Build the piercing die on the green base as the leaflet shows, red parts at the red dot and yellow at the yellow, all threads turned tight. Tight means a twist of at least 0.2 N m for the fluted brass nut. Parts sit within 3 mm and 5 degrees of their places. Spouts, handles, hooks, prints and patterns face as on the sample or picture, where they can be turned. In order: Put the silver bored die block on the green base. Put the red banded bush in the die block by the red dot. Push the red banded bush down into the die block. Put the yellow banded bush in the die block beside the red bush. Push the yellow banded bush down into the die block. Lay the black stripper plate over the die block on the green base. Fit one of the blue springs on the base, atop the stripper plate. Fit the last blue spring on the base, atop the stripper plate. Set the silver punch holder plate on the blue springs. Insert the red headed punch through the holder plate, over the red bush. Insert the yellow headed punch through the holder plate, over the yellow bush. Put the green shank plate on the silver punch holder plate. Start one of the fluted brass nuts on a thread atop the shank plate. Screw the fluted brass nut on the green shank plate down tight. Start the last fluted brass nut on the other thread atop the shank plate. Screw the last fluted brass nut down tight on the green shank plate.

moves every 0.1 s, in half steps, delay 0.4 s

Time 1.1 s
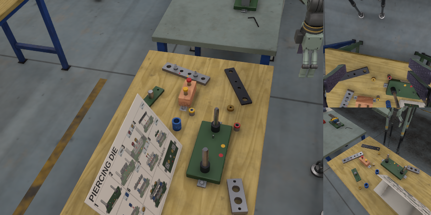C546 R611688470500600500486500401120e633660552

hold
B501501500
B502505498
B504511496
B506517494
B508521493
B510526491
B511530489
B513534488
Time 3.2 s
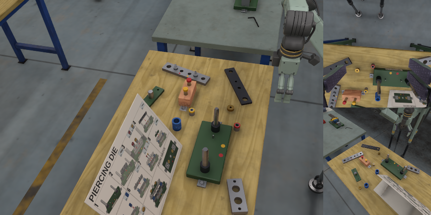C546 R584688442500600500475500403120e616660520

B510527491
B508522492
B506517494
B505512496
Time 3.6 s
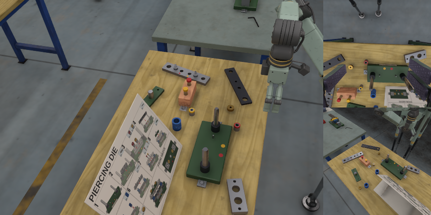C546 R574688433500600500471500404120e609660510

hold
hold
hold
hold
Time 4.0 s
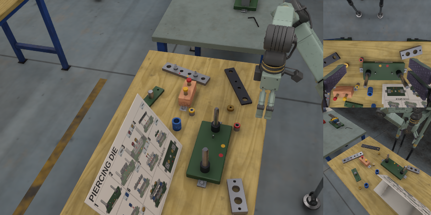C546 R568688428500600500469500405120e605660504

hold
R495514491500502500460
R489528480500506500460
R481542468500516500460
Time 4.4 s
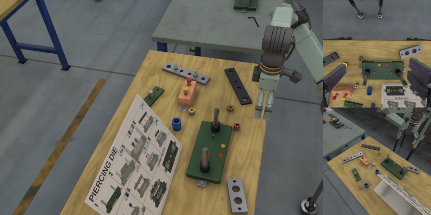C546 R567688427500600500468500405120e604660503

R478552460500528500460e471498483
R477554459500536500466e460508482
R477554459500538500500e451518483
R477552459499538502500e443528481
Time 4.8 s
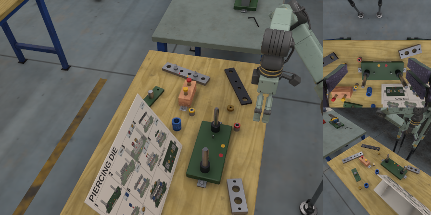C546 R566691425500600500467500406114e603660502

R479552458499536502500e438536481
R477554457497538501500e451524478
R477554459500538500500e456520476
R477552459500538500500e453522473
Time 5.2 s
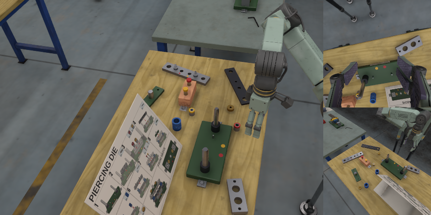C546 R561702417500600501446501416079e595661498

R477552457499538502500e456520472
R477552457499538502500e456526472
R477552457499538502500e455530469
R476552456498538499500
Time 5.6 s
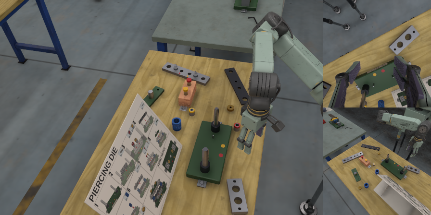C546 R557713408500600500425500434072e584666493

R477550457500538500500
R477552457499538502500e468512464
R477552457499538502500e460538467
R476554461499536502500e462542468
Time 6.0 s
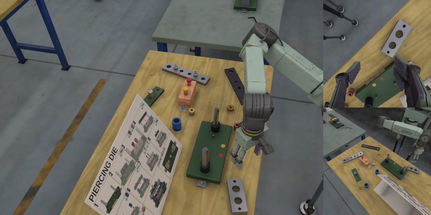C546 R552724400500600501410500456072e574672487

R479550464499534502500
R484544471499524502500
R492532483500514500500
R496518494
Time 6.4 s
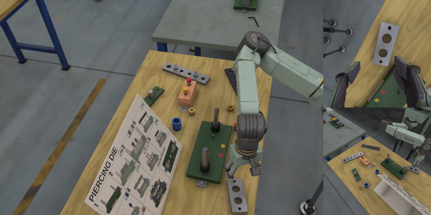C546 R547735391500600500402500482072e566675479

R499506497
hold
hold
R502510501497498501500
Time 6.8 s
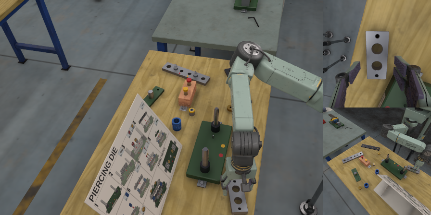C546 R544744385500600501400500500072e561679473

R504520502
R503526503
R500526500500500500460
R500524500500500500460
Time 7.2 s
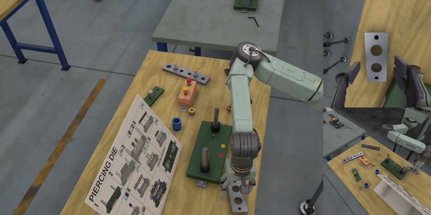C546 R544745384500600500400500501072e561680473

R500516500500500500460
R500508500499500502460
R500502500500500500460
R500502500500500500460
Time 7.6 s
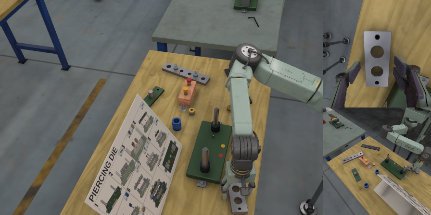C546 R544750385500600500400500500069e561682474

R500502500500500500490
R500502500500500500490
R500502500500500500490
hold
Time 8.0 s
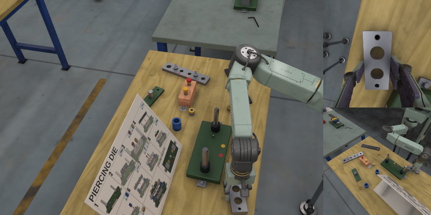C546 R544752385500600499400500500052e560683474

hold
R498484504
R496466514500502500500
R495448541499508502500
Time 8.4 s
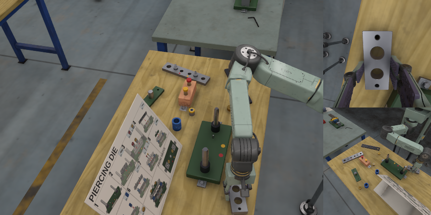C546 R544752385500600499400500500052e560683474

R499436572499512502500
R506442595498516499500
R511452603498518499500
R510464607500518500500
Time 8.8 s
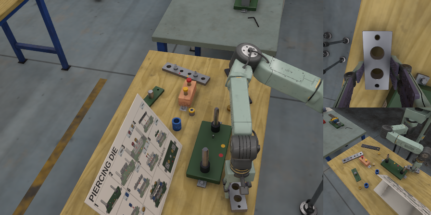C546 R544748387500600500400500501051e561682475

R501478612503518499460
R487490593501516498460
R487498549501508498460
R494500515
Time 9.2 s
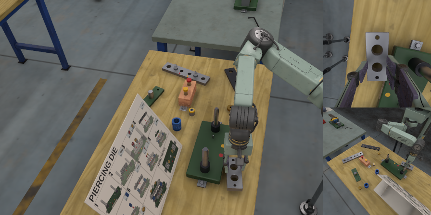C546 R545737406499600498401499513041e574678490

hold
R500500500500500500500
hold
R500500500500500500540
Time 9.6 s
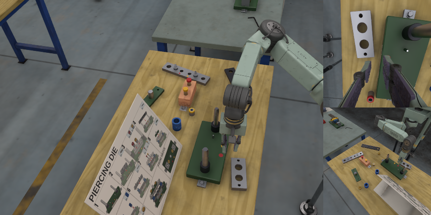C546 R543735421499600498402500521021e587678502

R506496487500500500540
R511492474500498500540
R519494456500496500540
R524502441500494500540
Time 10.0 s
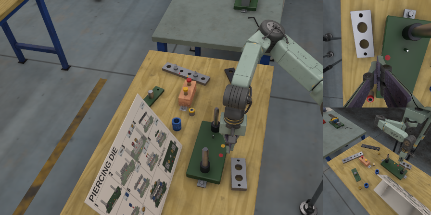C546 R543735421499600498402500521000e587678501

R524520441502492501540
R518538453502492501539
R512542473
R506534487498498499500
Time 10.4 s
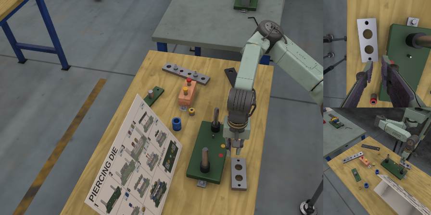C546 R546734415499600499402500519023e584677499

R502518496
hold
hold
R500514500501498498500
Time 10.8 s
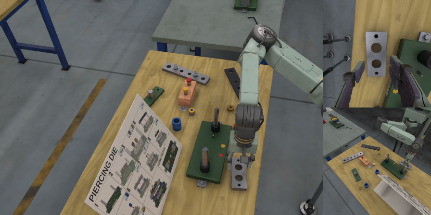C546 R549741406499600500401499515058e577677493

R500528500503498499500
R500538500
R500536500
R501530503
R499520502
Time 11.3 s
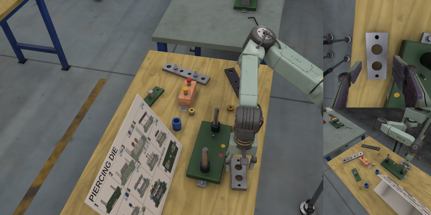C546 R549743406500600499401500515066e576678493

hold
hold
R500500500
R500500500500500500460
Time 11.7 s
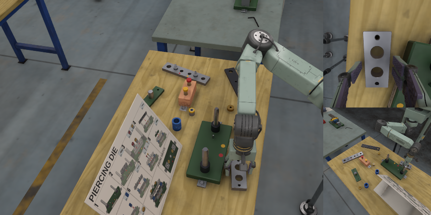C546 R550751406500600500401500514066e575681492

R500500500500500500460
R500500500500500500460
R500500500500500500460
R500500500500500500460
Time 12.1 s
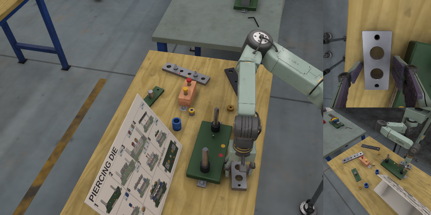C546 R549752406500600500401500514066e575682492

R500500500500500500490
R500500500500500500490
R500500500500500500490
hold
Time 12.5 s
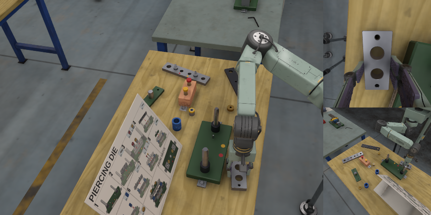C546 R550752406500600500401500514052e575682492

hold
hold
hold
R503486503
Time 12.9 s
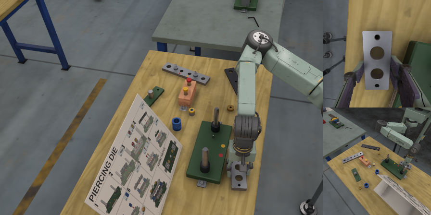C546 R550752406500600500401500514051e575682492

R504472511
R507454534500504500500
R510442557500508500500
R495442576500512500500
R471446581500514500500
R442456573500514500500
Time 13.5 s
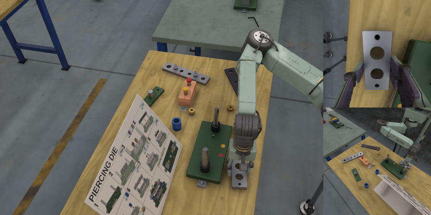C546 R550750407500600500401500514051e576681493

R423464560500514500500
R413476544499512502500
R417490534499510502500
R441504520499508502500
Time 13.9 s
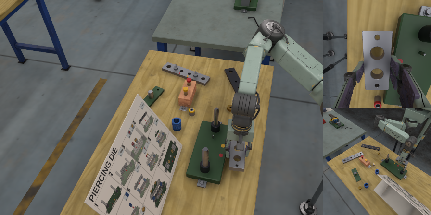C546 R549739421500600500402500521051e588678502

R464510512
R485506504
hold
R501496498500500500500
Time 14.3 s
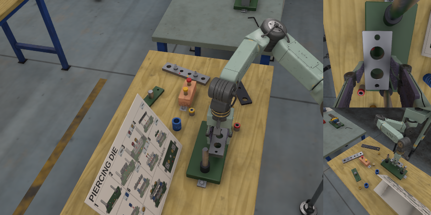C546 R533735431501600500404501530051e588678502

hold
R501496498
R501504498
R503512499499502502500
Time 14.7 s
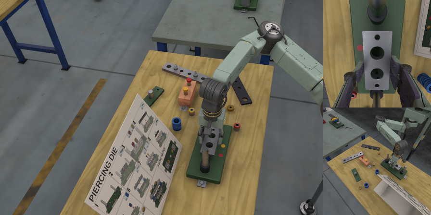C546 R528737433500600500405500532051e587679502

R502516501
R502512501
R500512500
R501512498
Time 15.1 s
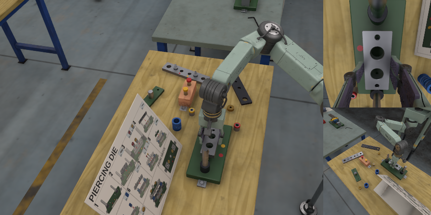C546 R528738433500600500405500532051e586680502

R501514498
R502514501
R502514501
R501510498
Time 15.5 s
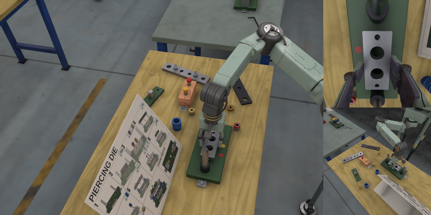C546 R528742433499600500405499532051e586681502

R501510498497500501500
hold
R503504499
R503500499
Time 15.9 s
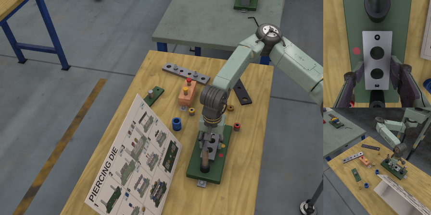C546 R528745433500600500405500532051e586682502

R503498499
hold
hold
R501502498497500501510
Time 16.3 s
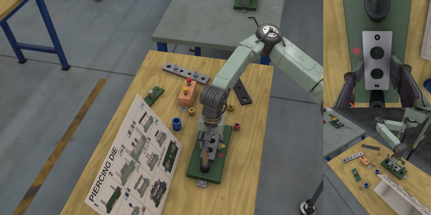C546 R528745433500600500405500532051e586683502

hold
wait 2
R502502501500500500500
hold
R500490500
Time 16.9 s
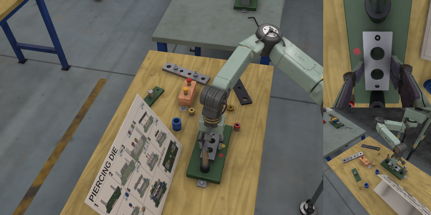C546 R528745433500600500405500532056e586683502

R499472502
R503454503500488500500
R508442508500468500500
R514440513500446500500
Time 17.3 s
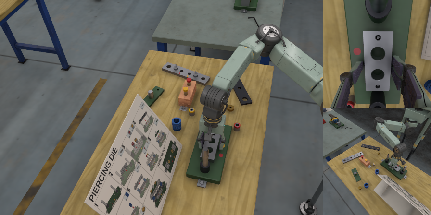C546 R528745433500600499405500532062e586683503

R522448520500432500500
R533462525500426500483
R537474530500422500500
R542484534502420501500
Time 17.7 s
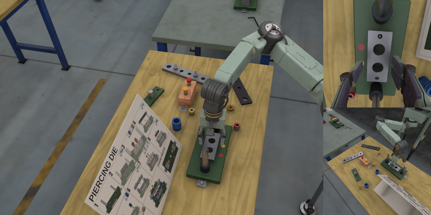C546 R529737433500600499403500523062e588680503

R543494536503420499500e549502528
R543504536501420498500e550504526
R543512536501422498500e550506524
R541520536500420500500e556512527
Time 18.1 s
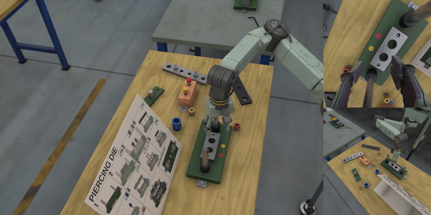C546 R535728438499600499404499472058e593681507

R540524533500424500500e550522524
R539528530501422498500e545528522
R535532529501422498500e547516518
R532536527500420500500e546518516
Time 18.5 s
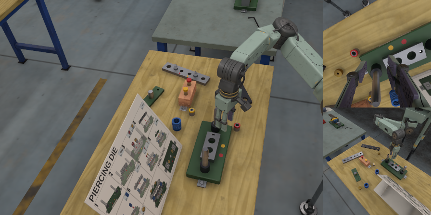C546 R544728446500600499435499424045e603683513

R529538524500426500500
R522538519500440500500
R512532512500460500500
R507522505501478498500
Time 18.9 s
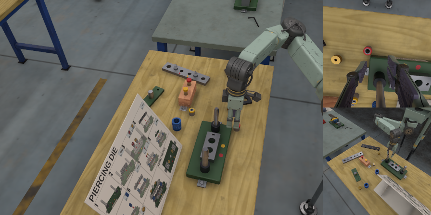C546 R552734452500600499485499401045e614688517

R504510502
R500502500502498501500
R500500500
hold
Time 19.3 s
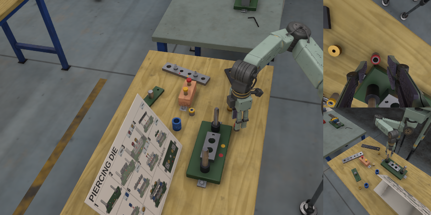C546 R556742456500600499527499404045e620695520

R499508502
R500522504
R500530504500500500460
R501528503500500500460
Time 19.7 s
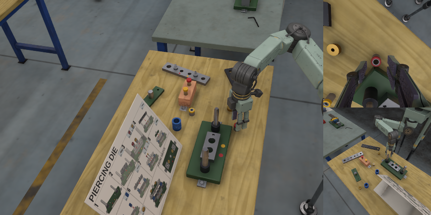C546 R557743456500600500531500405045e620696520

R500518500500500500460
R500510500500500500462
R500502500
hold
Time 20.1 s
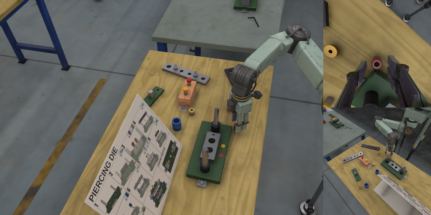C546 R557747457500600500531500405044e621698520

hold
hold
hold
R500482500500502500500
